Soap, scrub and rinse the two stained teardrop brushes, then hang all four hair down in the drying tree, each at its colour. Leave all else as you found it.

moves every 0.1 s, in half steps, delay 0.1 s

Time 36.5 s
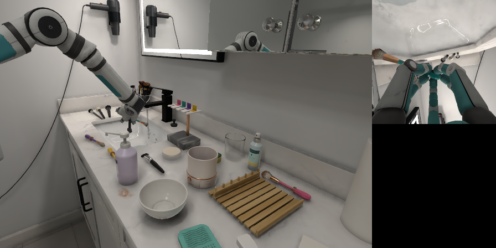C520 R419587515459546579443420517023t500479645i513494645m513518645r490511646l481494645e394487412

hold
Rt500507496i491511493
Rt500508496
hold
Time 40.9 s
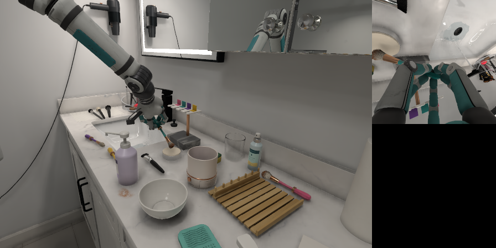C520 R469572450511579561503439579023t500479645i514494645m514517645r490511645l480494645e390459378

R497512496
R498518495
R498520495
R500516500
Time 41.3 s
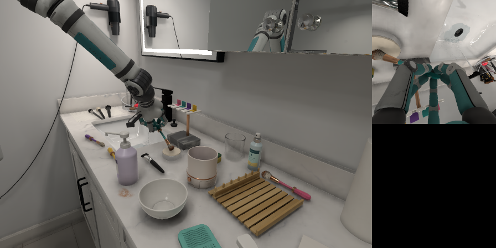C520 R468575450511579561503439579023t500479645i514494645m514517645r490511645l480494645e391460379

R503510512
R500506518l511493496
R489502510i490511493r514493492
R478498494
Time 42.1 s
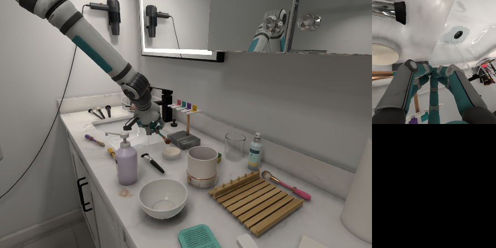C520 R466577448511579561503439579010t500481644i507497641m508511641r496504641l480497645e391459378

R522498491
R522498504
R516498517
R505498522
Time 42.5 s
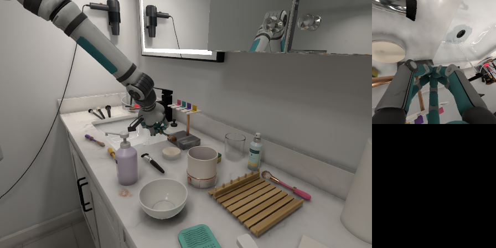C520 R471577449510579561503439579010t500481644i507497641m508511641r496504640l480498644e394462379

R491496522
R481498515
R476498504
R475498492
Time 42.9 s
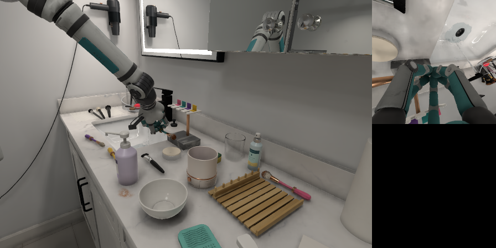C520 R468578452511579561503439579010t500481644i507497641m508511641r496504640l480498644e392461380

R482496482
R490496475
R503498475
R514498480
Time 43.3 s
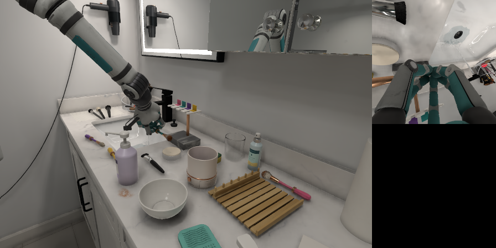C520 R466577448511579561503439579010t500481644i507497641m508511641r496504640l480498644e391459378

R522498491
R522498504
R516498517
R505498522
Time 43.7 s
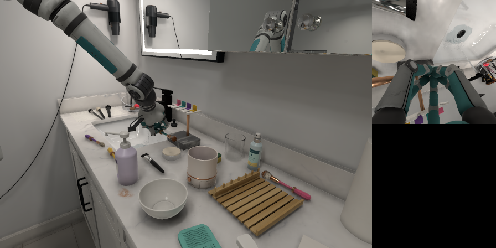C520 R471577449510579561503439579010t500481644i507497641m508511641r496504640l480498644e394462379

R491496522
R481498515
R476498504
R475498492
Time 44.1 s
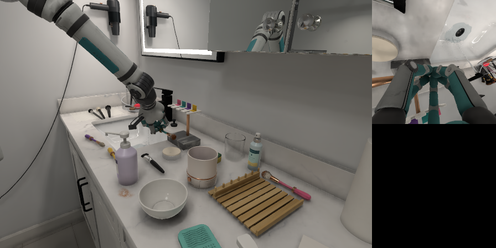C520 R468578452511579561503439579010t500481644i507497641m508511641r496504640l480498644e392461380

R479496483
R489498477
R503498475
R517498479
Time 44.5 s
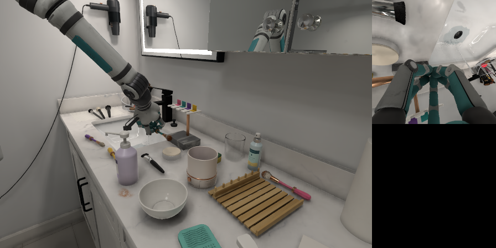C520 R466577448511579561503439579010t500481644i507497641m508511641r496504640l480498644e391459378

R522498491
R522498504
R516498517
R505498522
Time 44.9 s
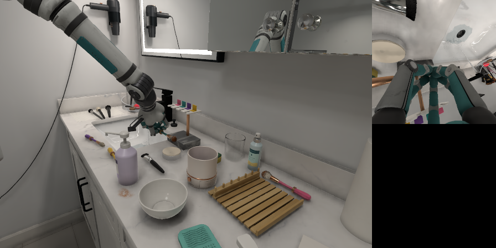C520 R471577449510579561503439579010t500481644i507497641m508511641r496504640l480498644e394462379

R492496521
R481496515
R475498506
R474498494
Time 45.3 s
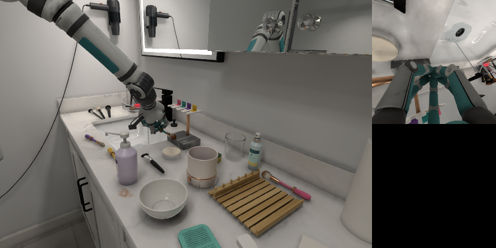C520 R468577453511579561503439579010t500481644i507497641m508511641r496504640l480498644e392461380

R480496481
R490498475
R503498475
R516498481
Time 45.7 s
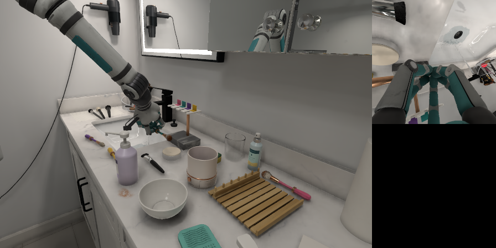C520 R466577448511579561503439579010t500481644i507497641m508511641r496504640l480498644e391459378

R522498491
R523498502
R515498514
R507498519
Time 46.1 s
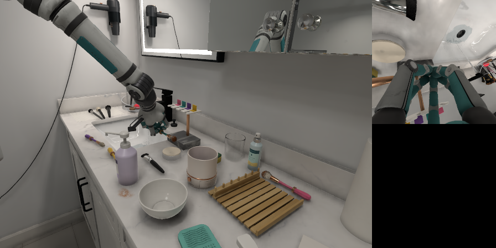C520 R471577449510579561503439579010t500481644i507497641m508511641r496504640l480498644e394462379

R502496514
hold
hold
hold
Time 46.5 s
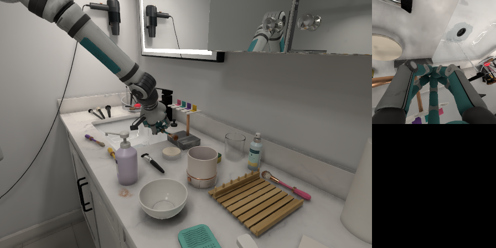C520 R471577451511579561503439579010t500481644i507497641m508511641r496504640l480498644e394462380

hold
R496500500492506503500
R492504503484512510500
R490506506480524515500t500505497i495502497m498497498r503497497l512500494
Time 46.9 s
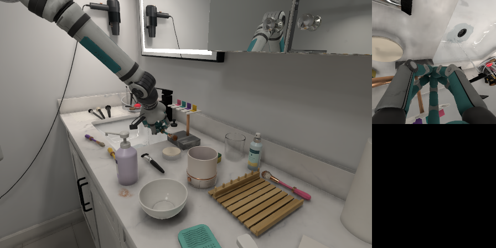C520 R471578451510582556508444582010t500481644i507497641m508511641r496504640l480498644e393462381

R490510506477534516500
R488510506481544517500t500506497i494503497m497496498r504496497l513500494
R489512504485552517500t500507496i493503495m497496497r505495496l514499493
R489514499491560518500t500508496i492504494m496495496r506494495l513499493
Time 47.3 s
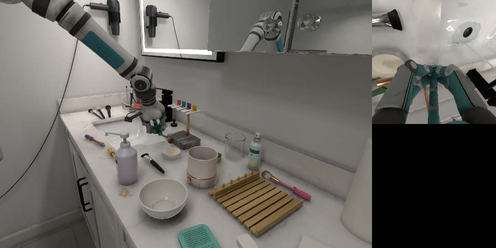C520 R469581452514591540540458582008t500482643i506496641m508510641r497503640l484500643e391462385

R490516497495566520500
R488516497498568519500
R490516497501570516500
R490516497502572514500
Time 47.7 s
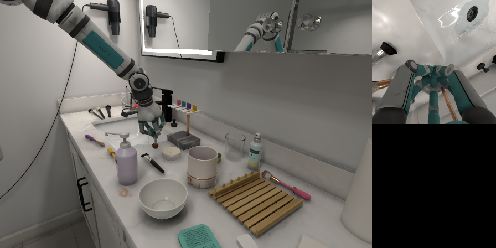C520 R467585451519594530579468552007t500483644i506496641m508510640r497503640l484500642e390463388

R488516497504570511500
R490516497506564505500
R490514497506558501500
R490512497508552497500
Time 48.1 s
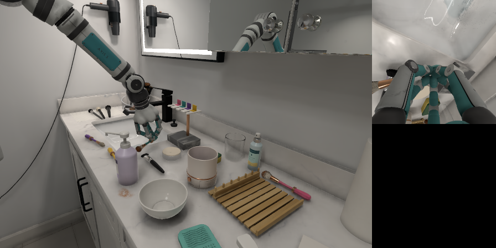C520 R466589451526594522595471508007t500483644i506496641m508510640r497503640l484500642e388463391

R489510499510546494500
R491512500511536492500
R493520501510524494500
R496526500506512496500
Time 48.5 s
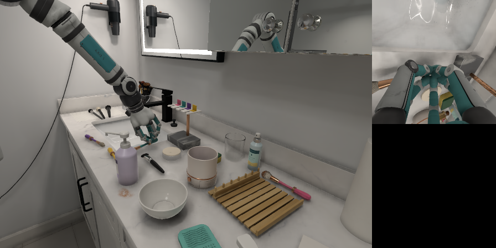C520 R464592451536591521593467481007t500483644i506496641m508510640r497503640l484500642e386463393

R498524499
R499518497
R499508497500502500500
hold
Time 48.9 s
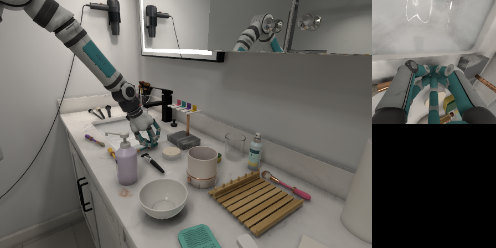C520 R464596451537590521592467478007t500483643i506496640m508510640r497503640l485501642e388464394

R499502497500500500500
hold
R499502497
Rl511500494
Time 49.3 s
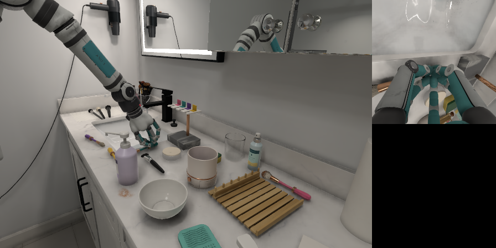C520 R464596451538590521592467478007t500483643i506496640m508510640r497503640l485501642e388464394

R499500497t500504498i497503498m498499499r501499499l507498497
R499498497t500498501i508499503m503505504r494508504l499496502
R499496497t500492503i518496506m507511506r488517507l491494504
R499492497t500493503i515496505m505508505r490515506l493494504
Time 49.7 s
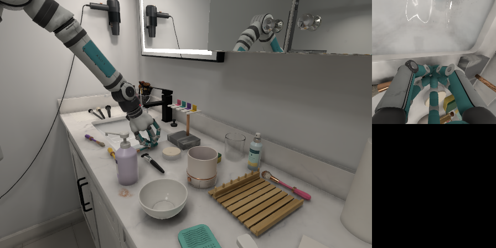C520 R464596451537590521592467478016t500481644i512496643m510514644r494509642l483499643e387464394

R499490497t500490503i514496504m506508503r490513504l490493503
R501486498t500496501i505499501m502503501r496505501l494494502
R500480500497500501500t500496500i506498501m503504501r496505501l494495501
R501476503494496504500t500500499i502499500m501502500r499502500l499498500
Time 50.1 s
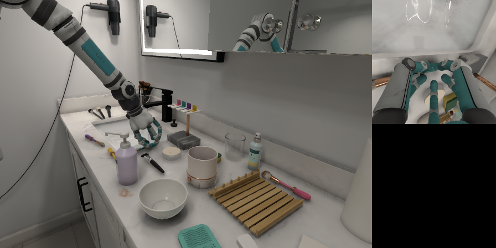C520 R464593451537591520592467479037t500473647i524492646m515521646r485521646l474492647e387463393

R505476509481486511500t500497500i505498500m503504500r497504500l497499500
R508480511470476521500t500495500i505498500m503504500r497504500l496499500
R508484506466464533500m503504500
R507490499472458540500
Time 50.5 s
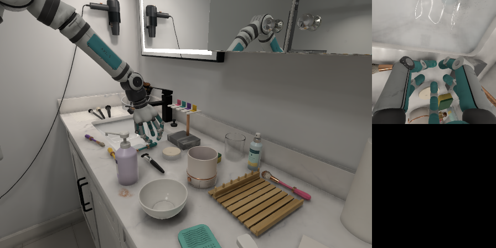C520 R465590453521597507598479500047t500468646i530490647m518525646r482525646l470490647e390467396

R505490498483466536500i501500500
R503490499491478527500
R498492499495490515500
hold
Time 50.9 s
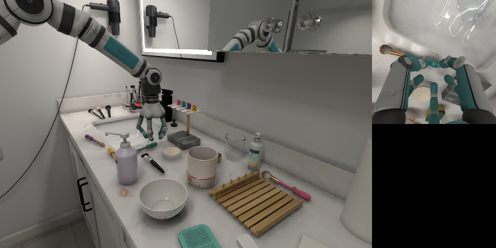C520 R466588453500600500598500519049t500467646i531490647m519526646r481526647l469490647e396474398

hold
hold
R496512498
R494524499500502500500
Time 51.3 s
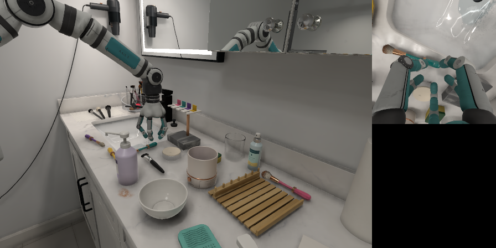C520 R465589453500600500598500519049t500467646i531490647m519526646r481526647l469490647e396475398

R493536501
R493540501
R494536499501502498500
R496524498
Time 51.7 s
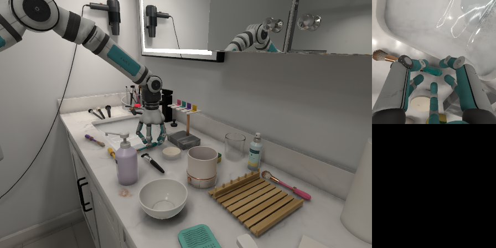C520 R464597453500600500598500518049t500467646i531490647m519526646r481526647l469490647e398478400

R498510499
hold
hold
Rt500501500i498501500m499499500r501499500l502501500
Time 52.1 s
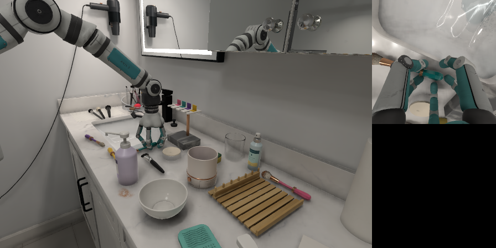C520 R464599453500600500598500518049t500467646i531490647m519526646r481526647l469490647e398479401

Rt500505500i495502500m497496500r503496500l505502500
hold
Rt500505500i495502500m497496500r503496500l505502500
Rt500505500i495502500m497496500r503496500l506502500
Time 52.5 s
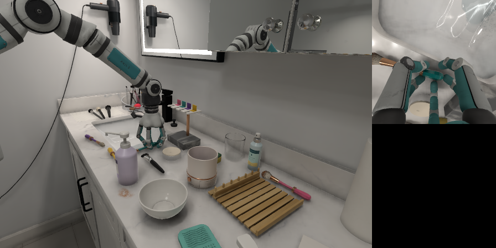C520 R464599453500600500598500518040t500472647i526492647m517523647r484522647l473492647e398479401

Rt500505500i495502500m497496500r503496500l506501500
Rt500505500i495501500m497496500r503496500l503501500
Rt500499500i495501500m500500499r503496500l501500499
Ri495501500r503496500
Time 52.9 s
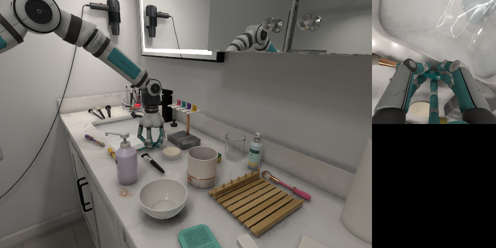C520 R464599453500600500598500518033t500476647i521493647m515521647r487518647l475493648e398479401

Ri495502500r503496500
Ri494502500r503495500
Ri494502500r503495500
Ri499501500r502497500
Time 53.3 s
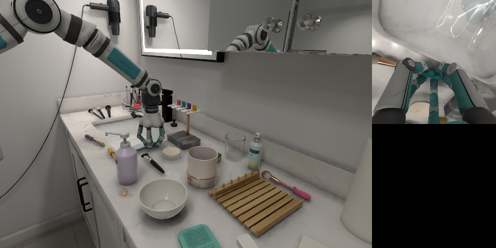C520 R464599453500600500598500518031t500474647i516495648m515521646r489514648l476493647e398479401

Rt500506497i492503494m496494497r505493495l509502496
Rt500512494i484505489m491488493r510487489l516504492
Rt500516492i478507485m488483490r514482485l521506488
Rt500513494i480508487m490486492r514484487l519504490
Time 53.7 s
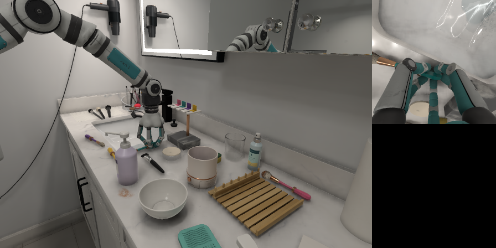C520 R464599453500600500598500518024t500478645i513493646m513517644r489511646l479497645e398479401

Rt500507497i488508492m495493496r511490492l512498495
Ri489511492m495495497r512491492l511495496
Rl512494496
Ri489512492l512493495
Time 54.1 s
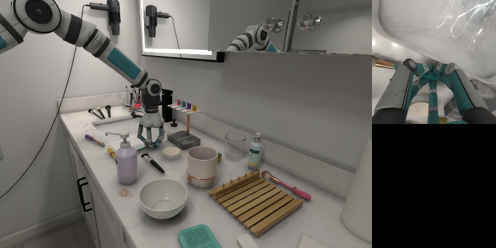C520 R464599453500600500598500518023t500478645i512492645m512517644r489511646l480498644e398479401

hold
R500486496502502501500
R505470489505504503500t500507497i489512492m494494496r513491491l513492495
R518450467520516505500
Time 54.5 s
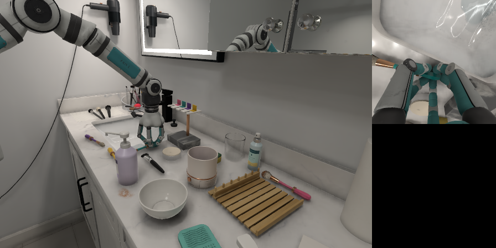C520 R465596452499600502599500516023t500478645i513493645m512517644r489511646l480498644e398477399

R536436440535532506500i489513492r514492492l513491496
R557432419539542506500
R576438412537544507500t500509496i487514490m493493495r515490490l515490494
R593452418531542504500t500507497i489514492m494494496r514492492l513491495
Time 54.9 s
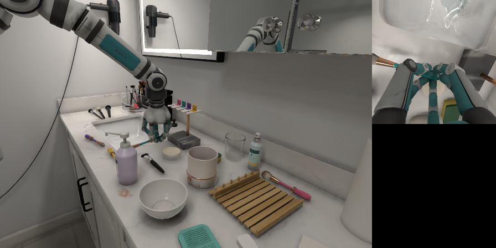C520 R476583438499596528599504489023t500478645i513493646m512517644r489511646l480497645e399468383

R605460426526540501500
R608464450528538489500t500509496i488515491m493492495r516491490l516490494
R611460478532540471500t500510495i486516489m492491494r518489488l518489492
R596466504527536462500t500512494i484516487m491489492r519488486l520490490
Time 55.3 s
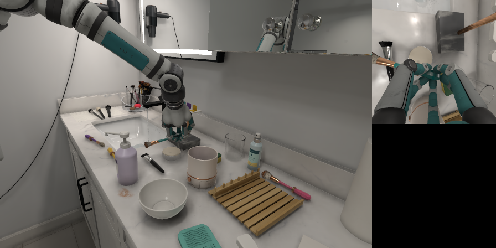C520 R501575428518587546592502461023t500478645i513494646m511517644r489511646l480497645e404470374

R575476519519530460500l520489490
R545500517509520471500i485516488
R518518509502510486500i486517488r518489488
R503518504501504494500
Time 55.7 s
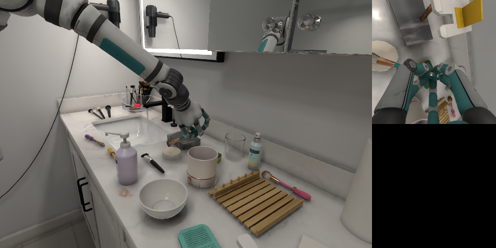C520 R513574431541577549584489447023t500478645i513494646m511517644r489511646l480497645e405471375

Rt499508495i490515491m493493495r516493491l514490494
Rt499507496i491513492m494494496r516495492l513491495
Rt499507496i490514492r517494491
Rt499507497i489514492
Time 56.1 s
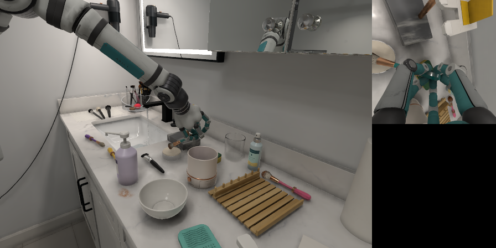C520 R513575431542576548583488446023t500478645i513494646m512517644r489512646l480497645e405471375

hold
R497496501
hold
R496496500
